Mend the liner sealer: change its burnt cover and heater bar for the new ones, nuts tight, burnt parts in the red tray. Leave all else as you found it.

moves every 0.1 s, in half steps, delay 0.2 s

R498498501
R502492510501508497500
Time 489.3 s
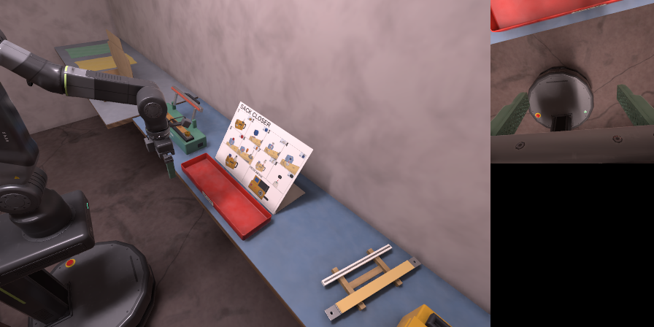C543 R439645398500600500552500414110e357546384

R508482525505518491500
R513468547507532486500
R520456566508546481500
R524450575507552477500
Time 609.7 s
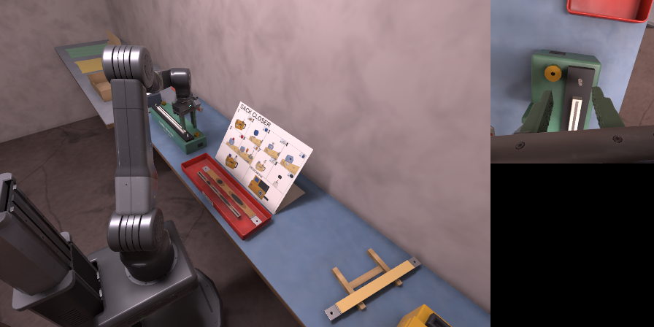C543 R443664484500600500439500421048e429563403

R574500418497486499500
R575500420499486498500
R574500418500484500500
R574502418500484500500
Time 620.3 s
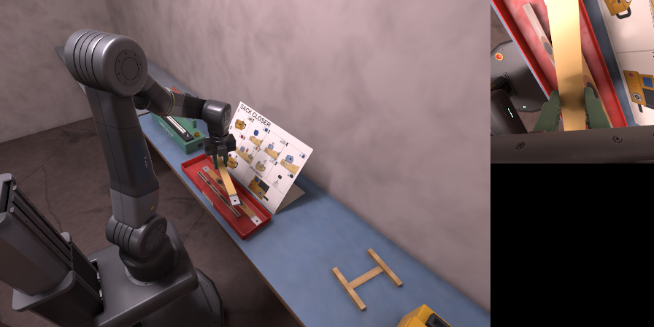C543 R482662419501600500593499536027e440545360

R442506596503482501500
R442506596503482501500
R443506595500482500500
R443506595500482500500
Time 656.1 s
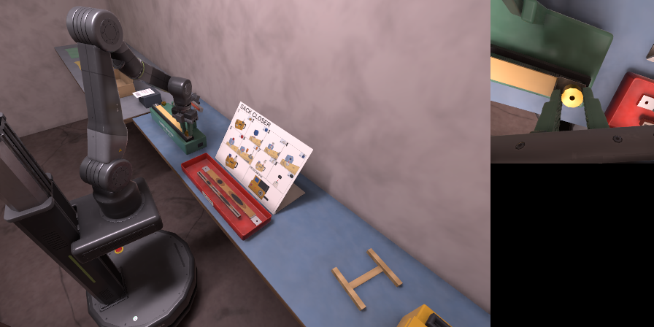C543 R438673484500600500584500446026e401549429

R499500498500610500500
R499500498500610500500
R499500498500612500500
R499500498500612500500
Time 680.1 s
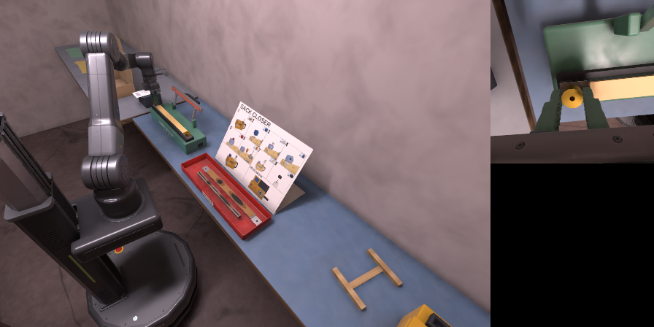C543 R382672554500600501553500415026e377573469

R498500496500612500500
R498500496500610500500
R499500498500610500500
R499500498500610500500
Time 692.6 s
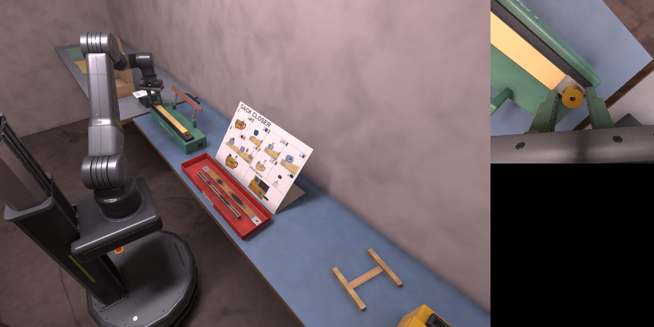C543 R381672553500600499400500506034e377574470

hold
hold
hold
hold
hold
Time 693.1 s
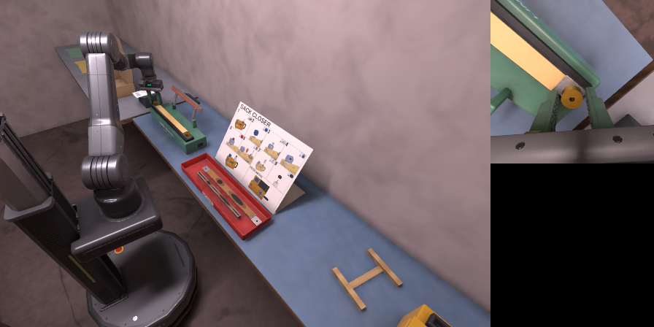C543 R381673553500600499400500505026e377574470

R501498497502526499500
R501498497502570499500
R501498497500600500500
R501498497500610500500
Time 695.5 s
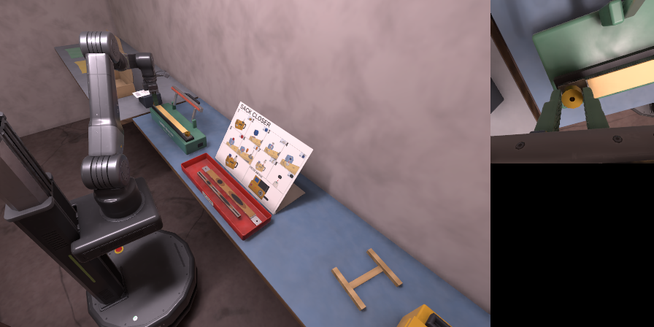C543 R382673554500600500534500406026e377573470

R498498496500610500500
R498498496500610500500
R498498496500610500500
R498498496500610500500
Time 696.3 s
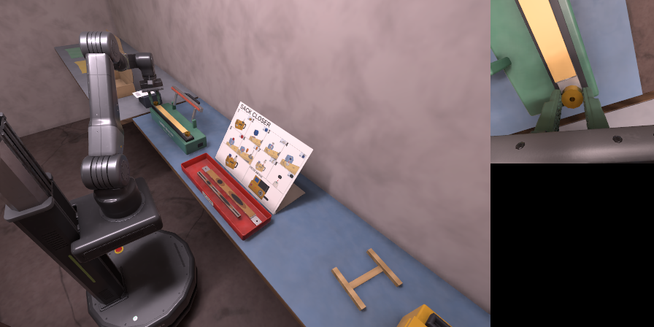C543 R382673553500600500407500462026e377574470

R499498498500500500510
R499498498500500500508
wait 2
R501498497500492500500
R501498497501456502500
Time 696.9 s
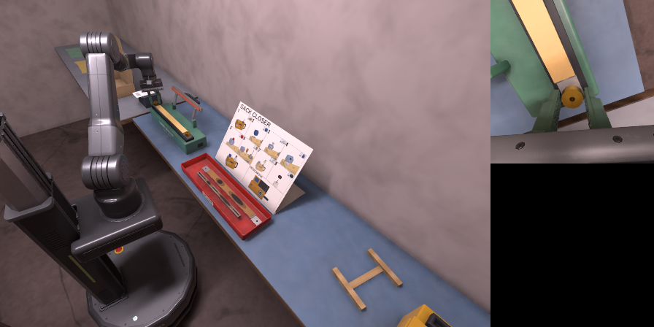C543 R381673553501600500407500464034e377574470

R501498497501416502500
R501498497500396500500
R501498497500392500500
R499498498500392500500
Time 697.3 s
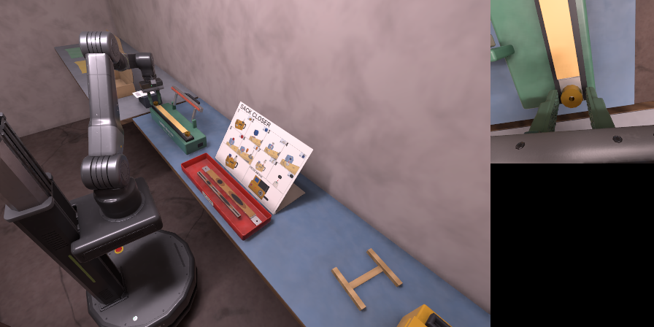C543 R381673553500600500424500435034e377574470

R501498497500394500500
R501500497500394500500
R502500499500392500500
R499498498500392500500
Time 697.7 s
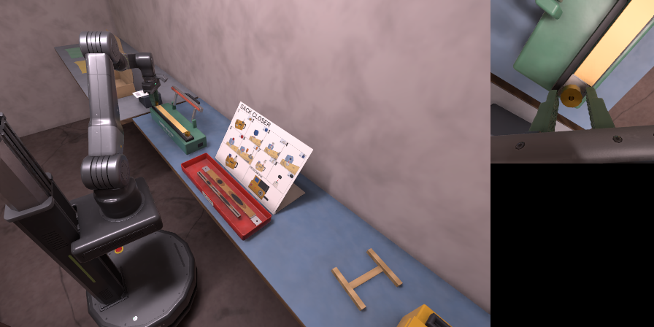C543 R381673553500600500494500400034e377574470

R499498498500392500500
R499498498500392500500
R501498497500394500500
R501498497500394500500
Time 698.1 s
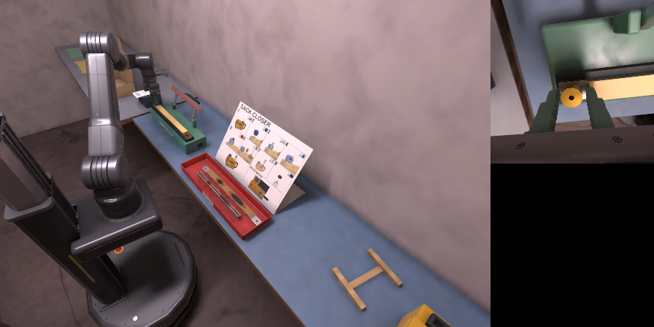C543 R381673553500600500569500427034e377574470

R501498497500392500500
R499498498500392500500
R499498498500392500500
R501498497500394500500
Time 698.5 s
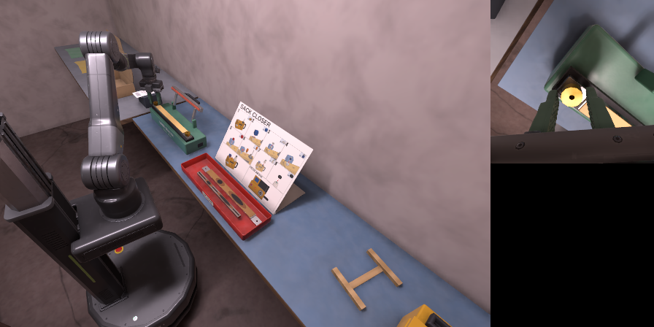C543 R381673553500600500600500499034e377573469

R501498497500400500500
R501498497500438500500
R500498500500478500500
hold
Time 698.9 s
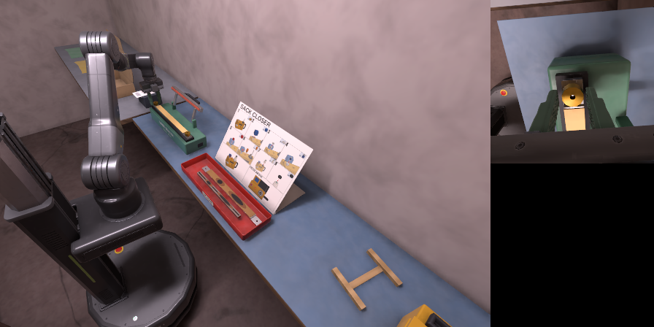C543 R381673553500600500571500571034e377573469

R499500498500500500466
hold
R501498497
hold
hold
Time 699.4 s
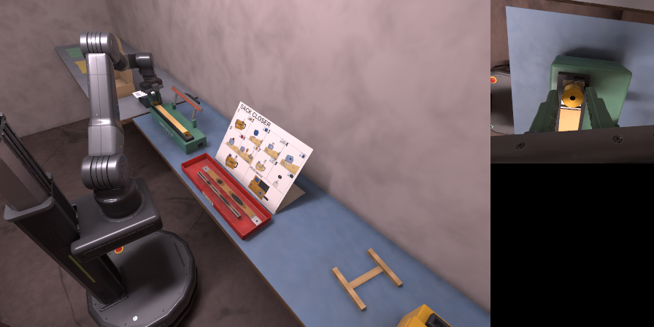C543 R381673553500600500563500577034e377574470

hold
R500498496500508500500
R500498496500546500500
R501498497500584500500
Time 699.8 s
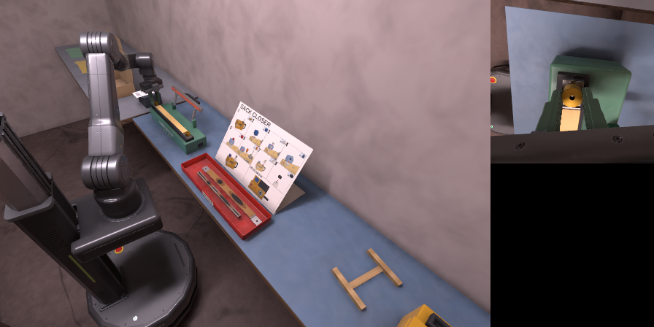C543 R382673553500600500564500577024e377574470

R501498497500602500500
R501498497500606500500
R501498497500606500500
R501498497500606500500
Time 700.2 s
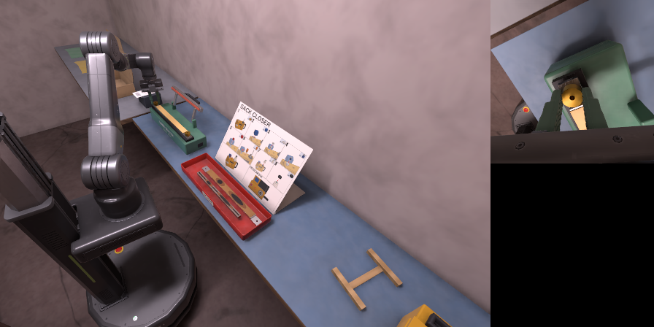C543 R381673553500600500597500525024e377574470

R501498497500606500500
R501498497500608500500
R501498497500608500500
R501498497500606500500
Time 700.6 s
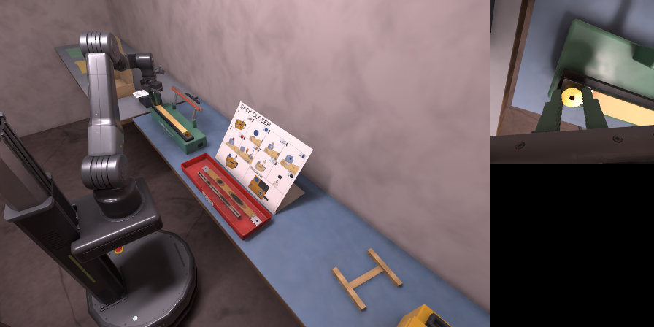C543 R381673553500600500586500448024e377574470

R501498497500606500500
R501498497500608500500
R503498496500608500500
R503498496500602500500
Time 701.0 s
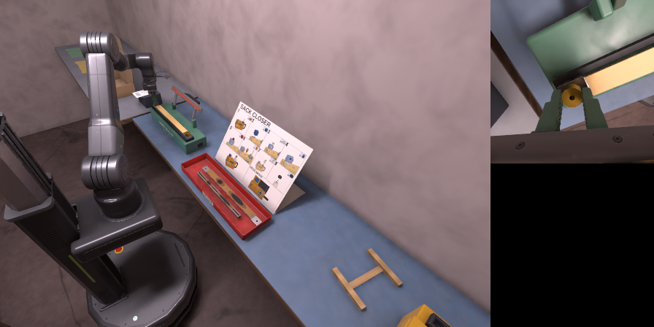C543 R381673553500600500523500403024e377574470

R500498496499566498500
R498498496499526498500
R498498496500506500500
hold
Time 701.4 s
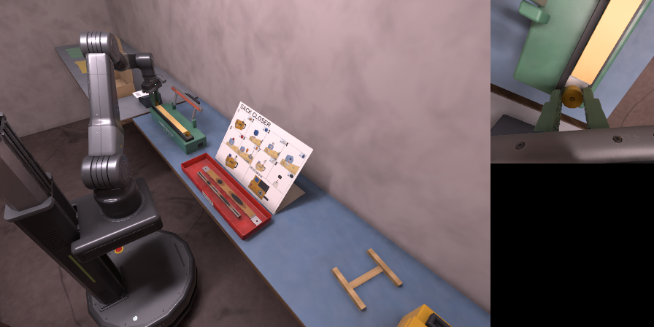C543 R382673553501600500466500406026e377574470

R500498496500500500510
hold
hold
hold
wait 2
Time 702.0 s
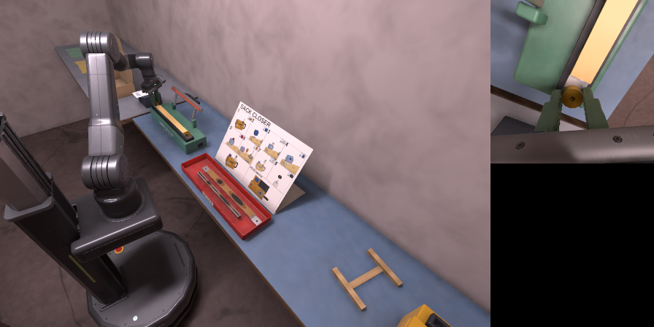C543 R382673553501600500465500406029e377574470

R500496500500500500524
R499478498
R500454491
R500430471
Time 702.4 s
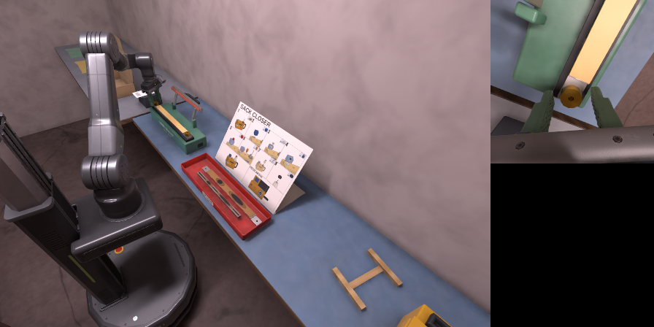C543 R381672553501600500465500406056e377573470

R499418452
R498416439
R498422435
R499440445
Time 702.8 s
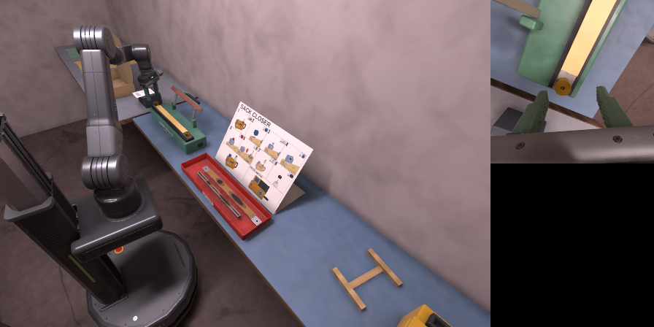C543 R381659548501600500465500406059e378566461

R499460461
R499480478
hold
hold
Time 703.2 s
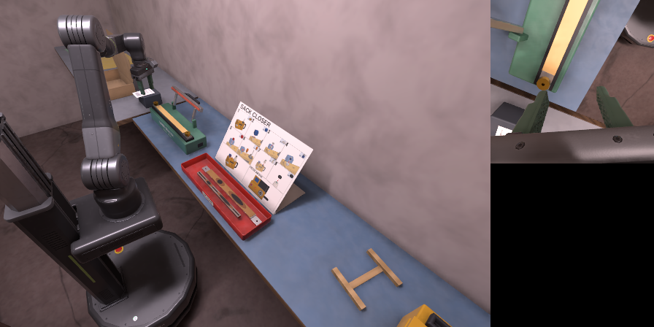C543 R381646536501600500465500406059e379557449

hold
hold
hold
hold
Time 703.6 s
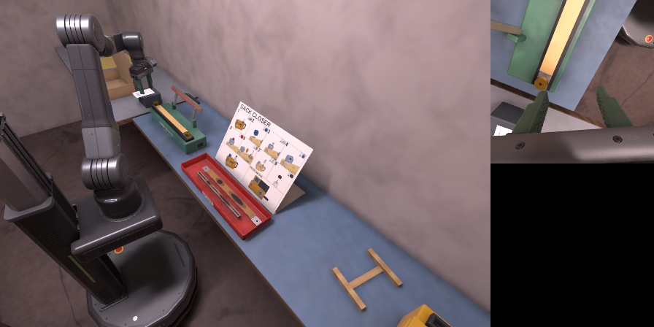C543 R381645536501600500465500406059e379557448

hold
hold
hold
hold
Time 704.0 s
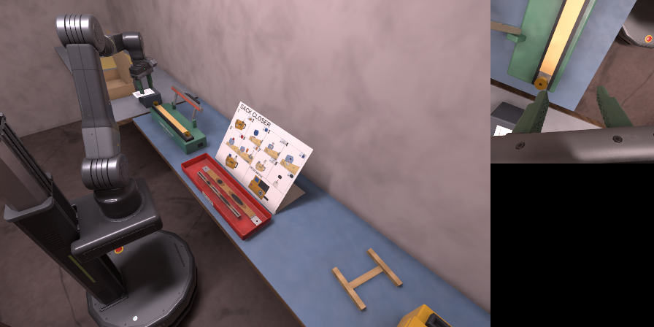C543 R381645536501600500465500406059e379557448

hold
hold
hold
hold
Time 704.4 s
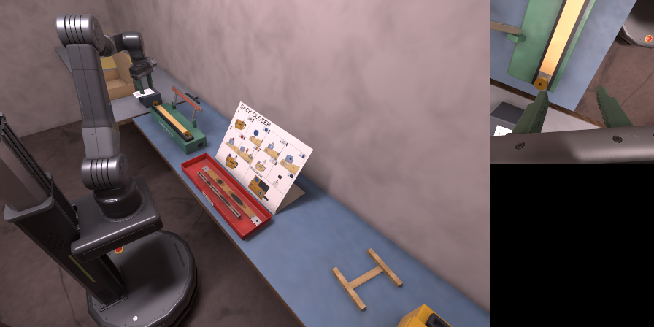C543 R381645536501600500465500406059e379557448

done
